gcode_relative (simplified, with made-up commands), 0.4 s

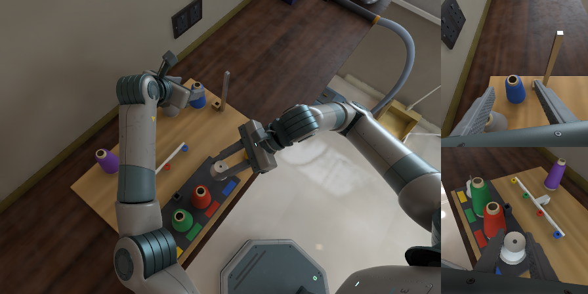R 538 -64 134, 35 62 -70, 86 -51 -1, 38. L 778 -185 168, 17 -68 -71, -97 -25 1, 74. Base. Camera 408 118 791, 24 -33 -91, -72 -69 6

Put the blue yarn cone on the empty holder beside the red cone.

T1 G91 G1 X0.0 Y0.0 Z0.0 A0.0 B0.0 C0.0 S28.5
T2 G91 G1 X4.1 Y-14.4 Z-10.2
